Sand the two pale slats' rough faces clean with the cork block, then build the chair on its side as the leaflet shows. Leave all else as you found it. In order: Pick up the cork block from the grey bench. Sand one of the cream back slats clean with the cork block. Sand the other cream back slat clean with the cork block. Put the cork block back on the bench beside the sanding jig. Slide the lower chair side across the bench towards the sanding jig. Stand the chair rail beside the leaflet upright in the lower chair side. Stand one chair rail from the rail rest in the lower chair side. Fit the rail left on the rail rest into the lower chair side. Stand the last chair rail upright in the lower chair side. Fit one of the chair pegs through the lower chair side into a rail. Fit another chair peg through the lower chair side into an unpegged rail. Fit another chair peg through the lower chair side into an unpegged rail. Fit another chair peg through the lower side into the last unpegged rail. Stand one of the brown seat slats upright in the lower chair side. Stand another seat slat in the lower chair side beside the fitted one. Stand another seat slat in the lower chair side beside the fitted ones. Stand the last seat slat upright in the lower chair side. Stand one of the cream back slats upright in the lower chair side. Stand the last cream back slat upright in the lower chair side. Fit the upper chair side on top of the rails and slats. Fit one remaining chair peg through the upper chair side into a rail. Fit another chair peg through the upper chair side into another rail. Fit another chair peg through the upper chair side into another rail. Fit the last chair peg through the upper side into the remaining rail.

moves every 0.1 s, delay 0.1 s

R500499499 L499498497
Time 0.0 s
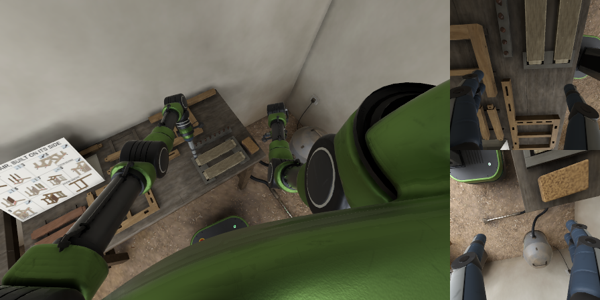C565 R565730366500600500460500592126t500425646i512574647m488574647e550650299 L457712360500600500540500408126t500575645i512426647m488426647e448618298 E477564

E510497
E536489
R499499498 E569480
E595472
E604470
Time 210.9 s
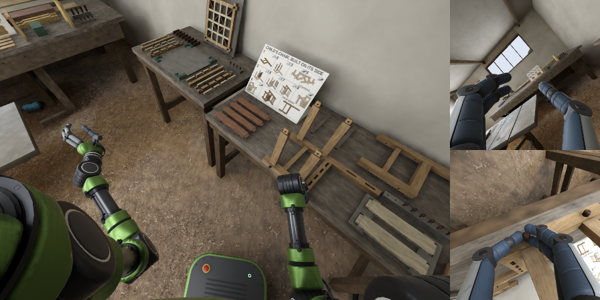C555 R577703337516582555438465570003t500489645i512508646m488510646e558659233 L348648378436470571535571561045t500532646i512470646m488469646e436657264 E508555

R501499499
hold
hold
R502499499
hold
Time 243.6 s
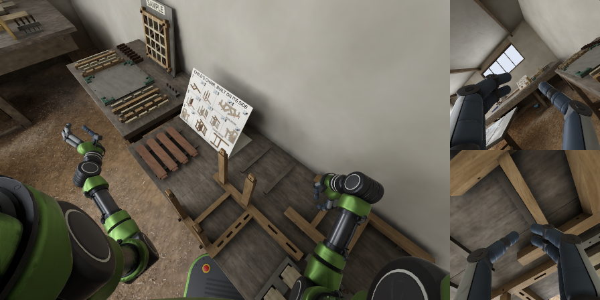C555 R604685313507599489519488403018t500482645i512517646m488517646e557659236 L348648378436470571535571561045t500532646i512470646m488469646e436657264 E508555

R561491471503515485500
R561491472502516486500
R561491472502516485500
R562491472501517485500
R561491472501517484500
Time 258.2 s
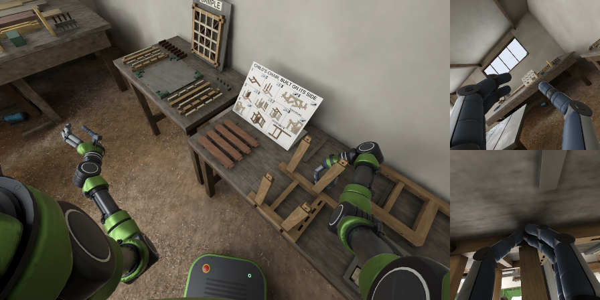C555 R610703342467586461570494429003t500490645i512509646m488511646e590640282 L348648378436470571535571561045t500532646i512470646m488469646e436657264 E508555

Rt500502499i500499499m500498499
Rt500499500i500501500m500501500
Rt500498500i500502500m500502500
Rt500497500i500503500m500503500
Rt500496500i500504500m500504500
hold
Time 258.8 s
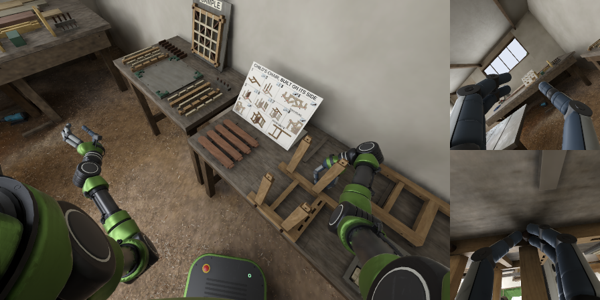C555 R610703343467586461570494429010t500486645i512513646m488514646e591640282 L348648378436470571535571561045t500532646i512470646m488469646e436657264 E508555

Rt500497500i500503500
Ri500503500
Rt500498500m500501500
hold
R502499501
R505499504
R508499506
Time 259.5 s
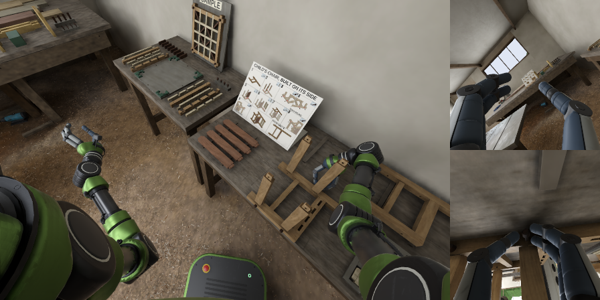C555 R610703343467586461570494429017t500482645i512517646m488517646e591639283 L348648378436470571535571561045t500532646i512470646m488469646e436657264 E508555

R509500506
R509500503500498500500
R510500499500495500500
R510501494499493500500
R510501491500492500500
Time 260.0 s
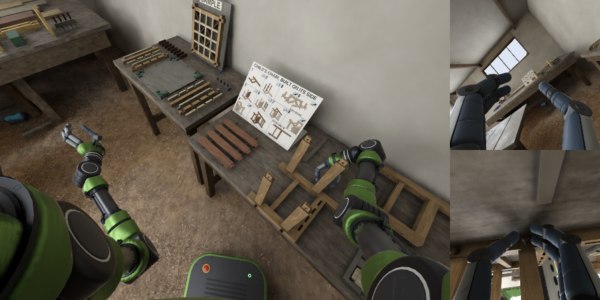C555 R615703344469586459573494432017t500482645i512517646m488517646e595635287 L348648378436470571535571561045t500532646i512470646m488469646e436657264 E508555

R505501491500493500500
R501500492
R497499492
R495499493
R494499493
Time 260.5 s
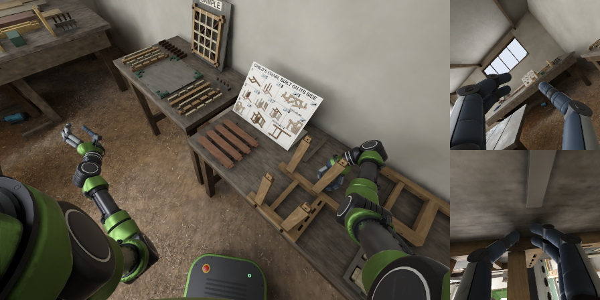C555 R616703341471586457577494436017t500482645i512517646m488517646e594636286 L348648378436470571535571561045t500532646i512470646m488469646e436657264 E508555

R494498494
R494499494
R495499495
R496499496
R497499497
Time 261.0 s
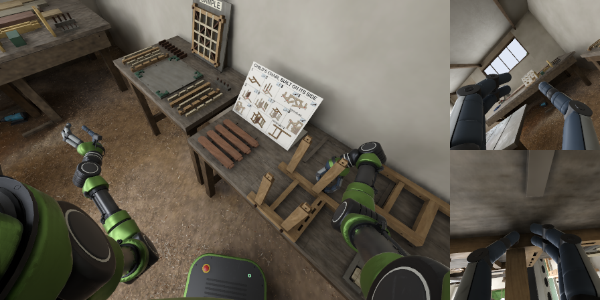C555 R613703339471586457577494436017t500482645i512517646m488517646e592639283 L348648378436470571535571561045t500532646i512470646m488469646e436657264 E508555

hold
Rt500500501
R503499502
R508499506t500499501
R512499510
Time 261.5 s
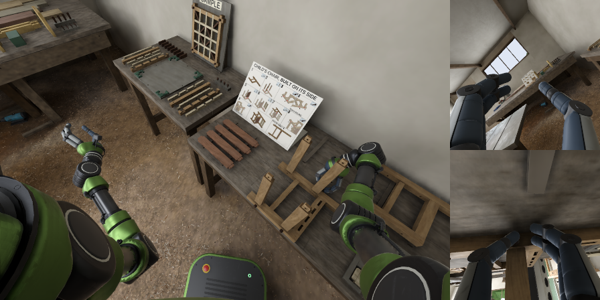C555 R613703339471586457577494436017t500482646i512517646m488517646e593638284 L348648378436470571535571561045t500532646i512470646m488469646e436657264 E508555

R513499511
R509499508
R505499504500500500500
R501499500
hold
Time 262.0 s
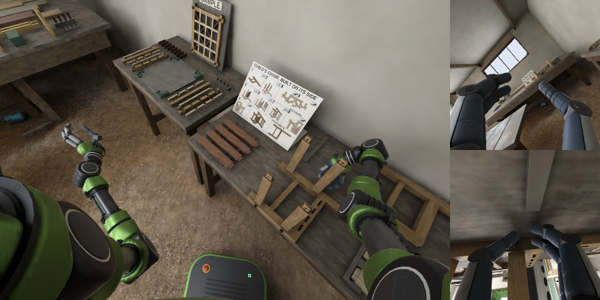C555 R617703343471585457577494436018t500482646i512517646m488517646e597632289 L348648378436470571535571561045t500532646i512470646m488469646e436657264 E508555

hold
hold
L499508490493504500500
L497517481486507501500
L496523473481510501500
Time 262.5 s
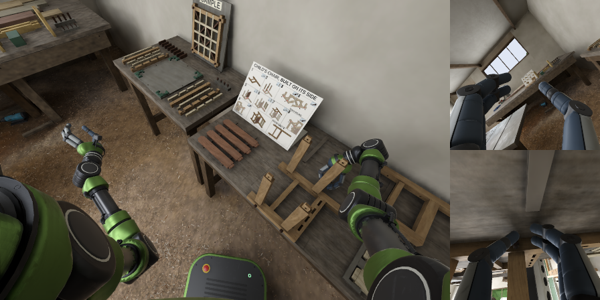C555 R617703343471585457577494436018t500482646i512517646m488517646e597632289 L348649376438473573536573558045t500532646i512470646m488469646e436657262 E508555

L495525472479511501500
L495525472479511501500
L495526473478511501500
L495526473479511501500
L495525473479511501500
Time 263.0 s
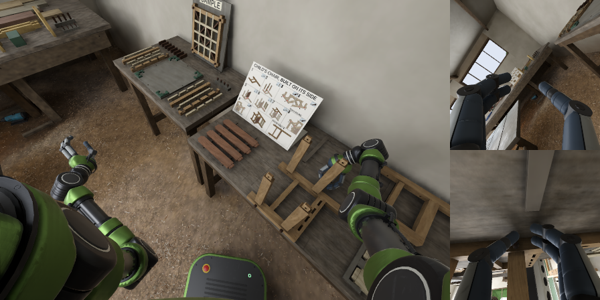C555 R617703343471585457577494436018t500482646i512517646m488517646e597632289 L347661366451497587541587527045t500532646i512470646m488469646e435657261 E508555

L495525472479511501500
L495525473478511501500
L495525473478511501500
L495525474478511501500
L495525473478511501500
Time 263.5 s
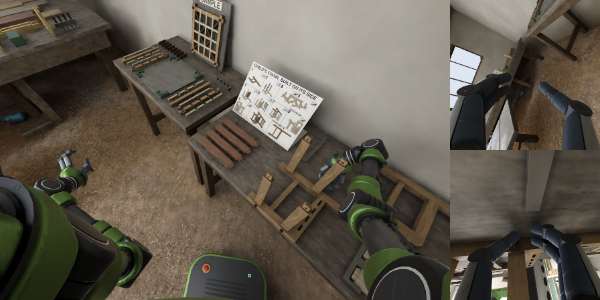C555 R617703343471585457577494436018t500482646i512517646m488517646e597632289 L345672354465524591541591492045t500532646i512470646m488469646e430656262 E508555

L495525474478511501500
L495525474479511501500
L495525474479512501500
L496525474478512501500
L496525474478511501500
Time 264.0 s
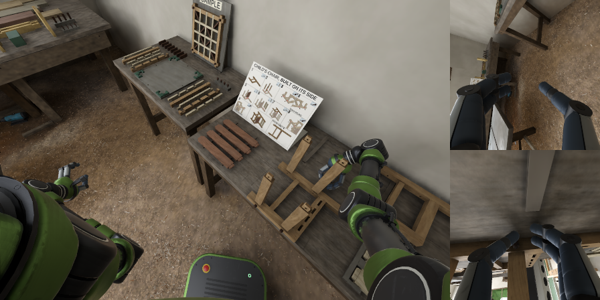C555 R617703343471585457577494436018t500482646i512517646m488517646e597632289 L344684343480551584535583458045t500532646i512470646m488469646e423655264 E508555

L496525475478511502500
L496525475478511502500
L496525475478511501500
L496525475478511501500
L496526475478511501500
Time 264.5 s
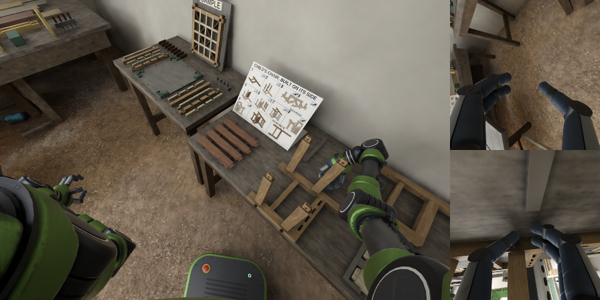C555 R617703343471585457577494436018t500482646i512517646m488517646e597632289 L342696332491575566524566428045t500532646i512470646m488469646e418652268 E508555

L496526475479511502500
L497526475479511502500
L497526475479511502500
L496526476478511501500
L497526476478511501500
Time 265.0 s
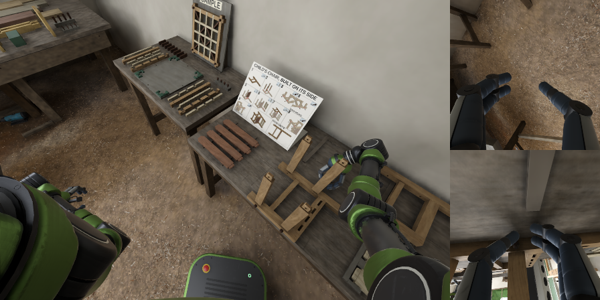C555 R617703343471585457577494436018t500482646i512517646m488517646e597632289 L341707321498591540509540409045t500532646i512470646m488469646e414650271 E508555

L496526476478511501500
L497526475478511502500
L497526475478511502500
L497525477480510502500
L498518483486507501500
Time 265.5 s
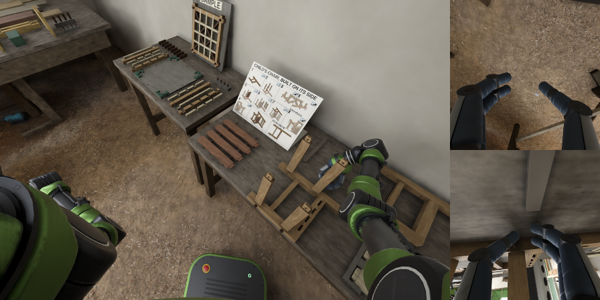C555 R617703343471585457577494436018t500482646i512517646m488517646e597632289 L340719310501600509493509401045t500532646i512470646m488469646e411647276 E508555

L499509491493504501500
hold
hold
hold
hold
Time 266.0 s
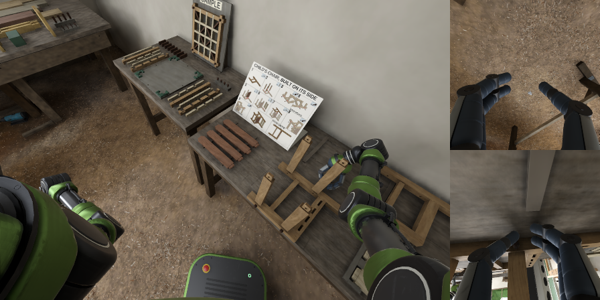C555 R617703343471585457577494436018t500482646i512517646m488517646e597632289 L339723307500600500488500401045t500532646i512470646m488469646e410647277 E508555

hold
hold
L501500499
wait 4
R500496499e501495502 L500495499e499496501
R500490499e501488502 L500489499e499489501
R500481499e501480502 L500481499e499481501
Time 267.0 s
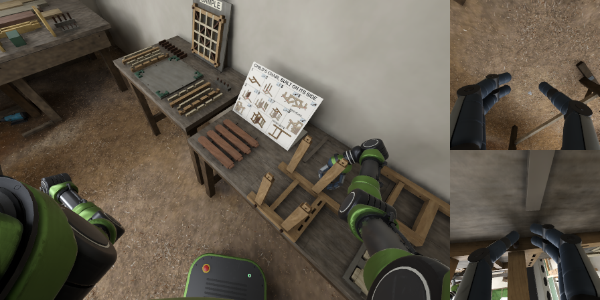C555 R617703343471585457577494436018t500482646i512517646m488517646e597632289 L339723307500600500488500401045t500532646i512470646m488469646e410647277 E508555

R500474499e501475501 L501474499e500475501
R500467499e500473500 L501468499e500473501
R500466498e500473500 L501466499e501473501
R500468498e500472500 L500468499e500472501
R500472498e501471501 L500471500e499472501
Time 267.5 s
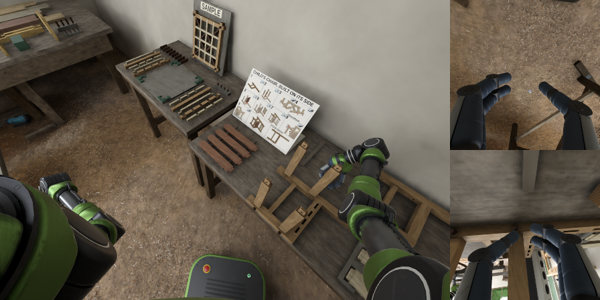C555 R617701343471586457577494436018t500482646i512517646m488517646e597633288 L339721307500600500488500401045t500532646i512470646m488469646e411647277 E508555

R500472499e501471502 L500471500e499472502
R500472499e501471502 L500472500e499472502
R500471499e501471502 L500472499e499472501
R500472499e501471502 L500472499e499472501
R500473499e501471502 L500472499e499472501
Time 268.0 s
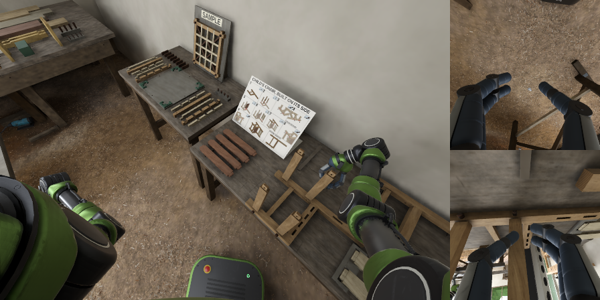C555 R617701343471585457577494436018t500482646i512517646m488517646e597634288 L339721307500600500488500401045t500532646i512470646m488469646e411648277 E508555

R500474499e501471502 L500473499e499472501
R500475499e501470502 L501475499e499472502
R500480499e502471503 L501481499e498473502
R500487499e502479503 L501488499e498481502
hold
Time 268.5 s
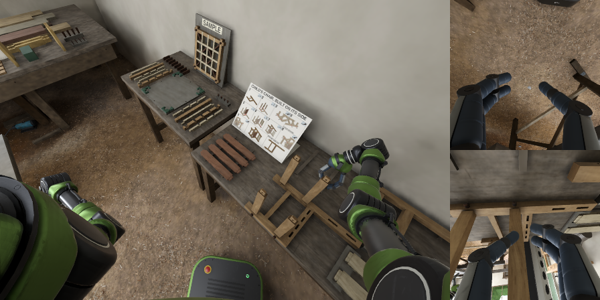C555 R617703343471585457577494436018t500482646i512517646m488517646e597633289 L339723307500600500488500401045t500532646i512470646m488469646e410647277 E508555

hold
L500498499
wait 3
B500499499
B502495492
B505489480
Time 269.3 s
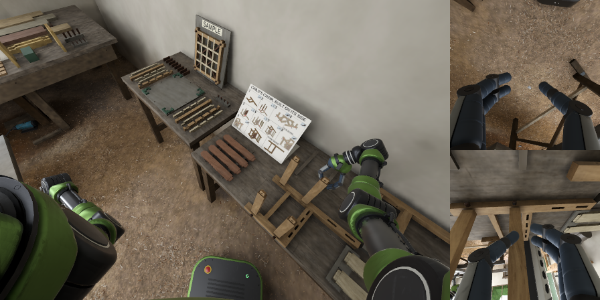C555 R618703343471586457577494436018t500482646i512517646m488517646e598632288 L339723307500600500488500401045t500532646i512470646m488469646e412647277 E508555

B507482467
L504497500 B509475456
R505502499 B511468445
B513463436
B514459429
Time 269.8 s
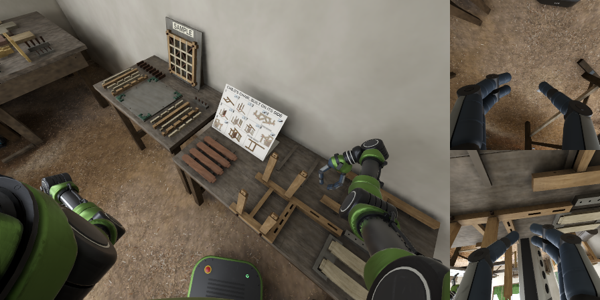C555 R618703343471585457577494436018t500482646i512517646m488517646e598632289 L340723307500600500488500401045t500532646i512470646m488469646e412647276 E508555

B515457424
B515455421
B515455420
B514456422
B514458426
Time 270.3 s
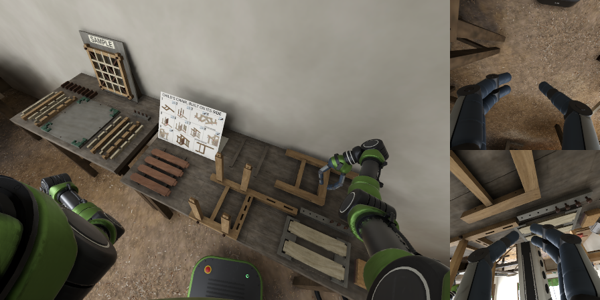C555 R618703343471585457577494436018t500482646i512517646m488517646e601632286 L339723307500600500488500401045t500532646i512470646m488469646e414647279 E508555

L500499498500500500500 B513461432
B512466439
B510471448
B509477460
B506484472
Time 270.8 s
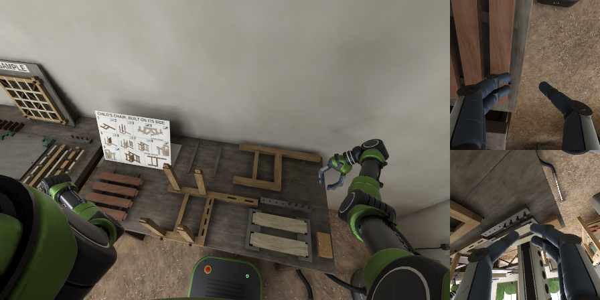C555 R617703343471585457577494436018t500482646i512517646m488517646e598632287 L339722307500600500488500401045t500532646i512470646m488469646e411647278 E508555

B503492485
hold
hold
hold
hold
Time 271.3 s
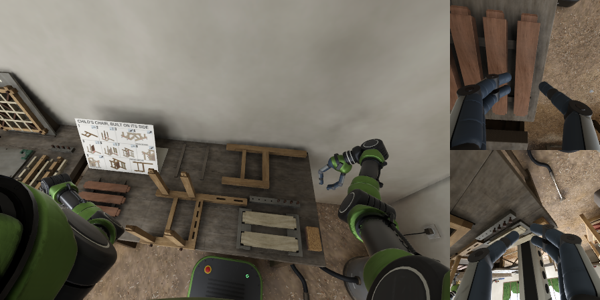C555 R617703343471586457577494436018t500482646i512517646m488517646e597632289 L339723307500600500488500401045t500532646i512470646m488469646e410647277 E508555

hold
hold
hold
hold
hold
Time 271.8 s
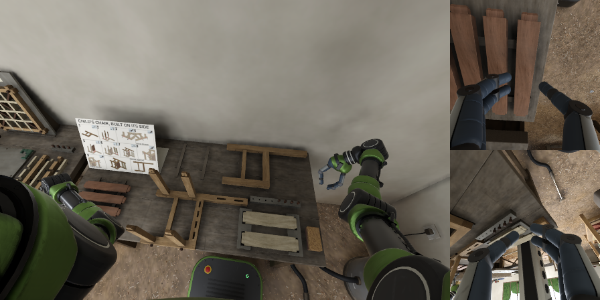C555 R617703343471585457577494436018t500482646i512517646m488517646e597632289 L339723307500600500488500401045t500532646i512470646m488469646e410647277 E508555

L498504498t500503499i500497500m500497500
L496507497t500503499
L497507497t500502500
hold
hold
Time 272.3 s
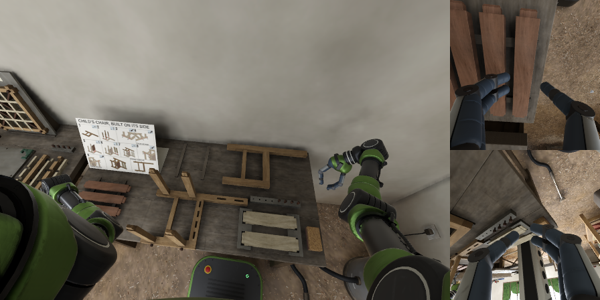C555 R618703343471585457577494436018t500482646i512517646m488517646e597632289 L338725307500600500488500401051t500534645i512467646m488467646e409646277 E508555

L500499499
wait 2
L500508499
L500516500500499500500
L501523500
L500523500
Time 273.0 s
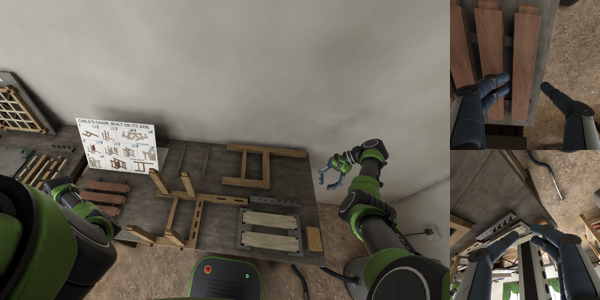C555 R617703343471585457577494436018t500482646i512517646m488517646e597632289 L338729307500600500489500401051t500534646i512467646m488467646e407645279 E508555

L501519498
L500513497
L500508495
L500504494t500496500i500504500m500504500
L500503495t500495500i500500501
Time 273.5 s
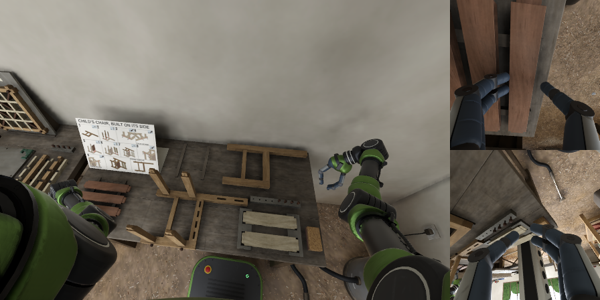C555 R618703343471585457577494436018t500482646i512517646m488517646e597632289 L338736306500600500489500401050t500534646i512467646m488467646e405643280 E508555

L501505498t500495500i500499500m500499500
L500505500t500495500i500498500m500498500
L500503500t500495500
L500501499t500495500
L500500499t500497499i500502500m500502500
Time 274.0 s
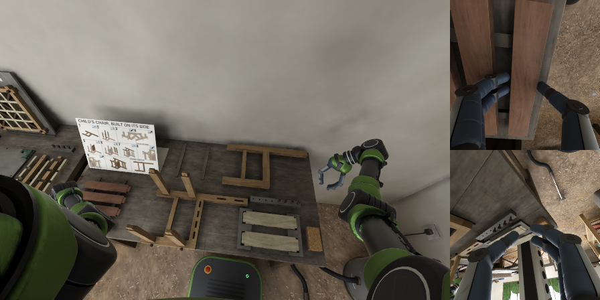C555 R618703343471585457577494436018t500482646i512517646m488517646e597632289 L338737306500600500489500401042t500525646i512467646m488467646e404643280 E508555

Lt500489496i500510498m500510498
Lt500479491i500519496m500519496
Lt500472486i500524493m500525493
Lt500473487
Lt500473488i500525493m500526493
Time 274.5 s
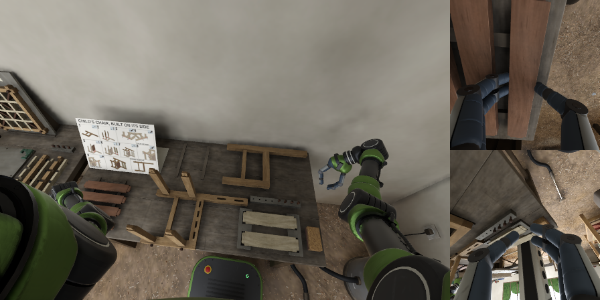C555 R618703343471585457577494436018t500482646i512517646m488517646e597632289 L338738306500600500489500401036t500522643i512469646m488469646e404642280 E508555

hold
L501496499
L501492499
L501485499
L500480499
L501483499
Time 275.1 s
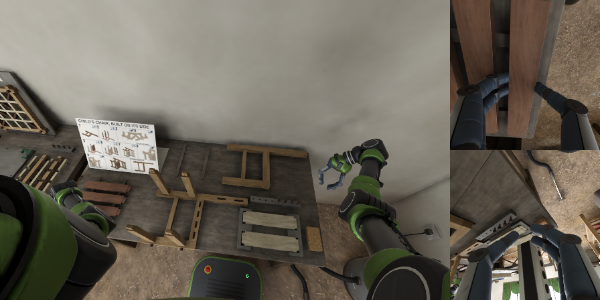C555 R618703343471585457577494436018t500482646i512517646m488517646e597632289 L338734306500600500489500401036t500522643i512469646m488469646e406644279 E508555

hold
hold
L500499499
hold
hold
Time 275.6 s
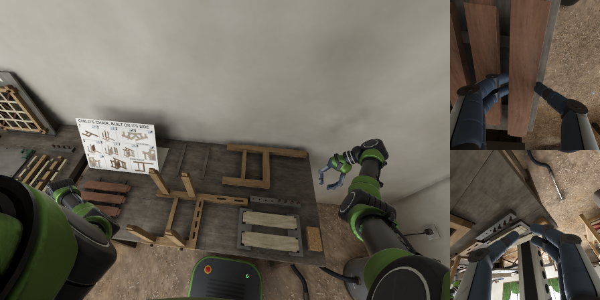C555 R618703343471585457577494436018t500482646i512517646m488517646e597632289 L338732306500600500489500401036t500522643i512469646m488469646e407645278 E508555

hold
L499494499498506500500
L497488499496512500500
L494483500494518500500
L491481500493521499500t500474489i500525492m500526491
L488478500493522499500
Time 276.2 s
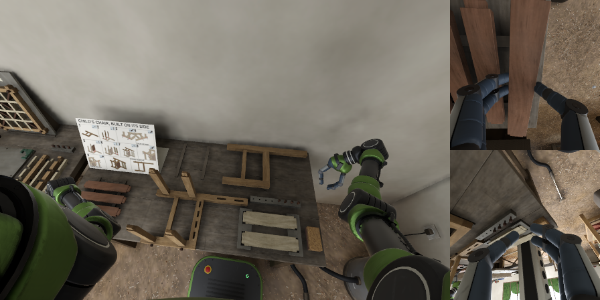C555 R618703343471585457577494436018t500482646i512517646m488517646e597632289 L337728306500600495475495403036t500522643i512469646m488469646e408645279 E508555

L485474499493522499500
L482470499493522499500
L480468499492523499500
L479466499492523500500
L479467499492523500500
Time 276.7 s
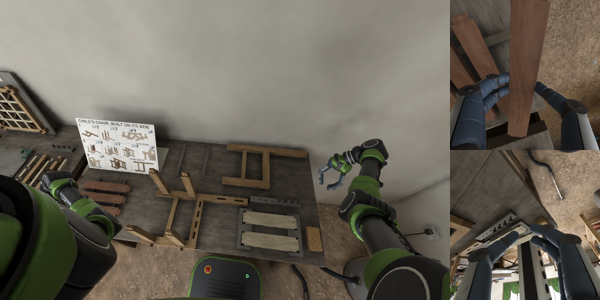C555 R618703343471585457577494436018t500482646i512517646m488517646e597632289 L330717305499599484445486418036t500522644i512470646m488469646e408645279 E508555

L480468499493522500500
L482470498493521499500
L488479498495515499500
hold
L499496499
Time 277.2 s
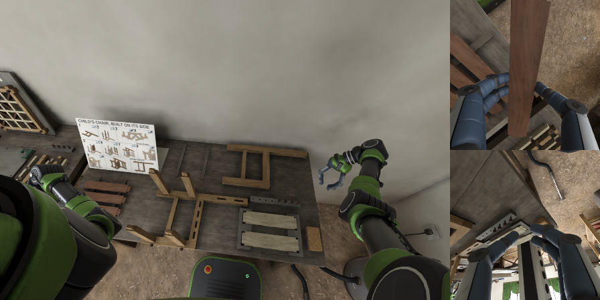C555 R618703343471585457577494436018t500482646i512517646m488517646e597632289 L322705305494597476424480438036t500522644i512470646m488469646e408645279 E508555

hold
hold
hold
B499497500
B495490500
B489478500
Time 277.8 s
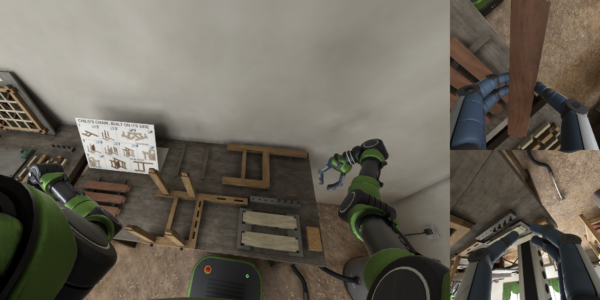C556 R618703343471585457577493436018t500482646i512517646m488517646e598632288 L323705305494597475423480439036t500522644i512470646m488469646e410645278 E508555

B484467500
B479457500
B475449499
B472443499
B471441500
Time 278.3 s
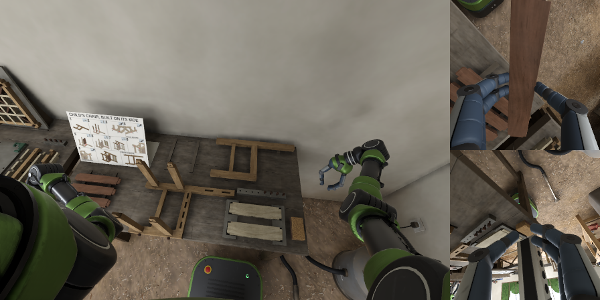C555 R618703343471585457577494436018t500482646i512517646m488517646e598632288 L322704305494597475423480439036t500522644i512470646m488469646e409646279 E508555

B471441500
Lt500474490 B472443500
B474448499
B477455500
B482463500
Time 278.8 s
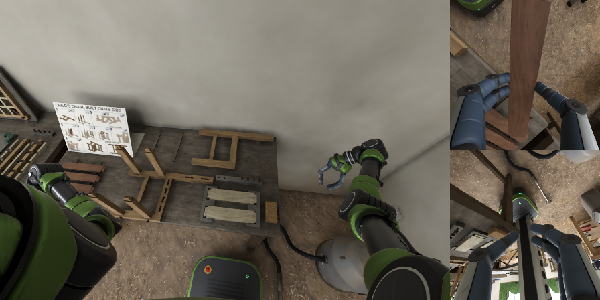C555 R617703343471585457577494436018t500482646i512517646m488517646e596632289 L321704305494597475423480439036t500523644i512470646m488470646e407645280 E508555

B487473500
B493485499
hold
hold
hold
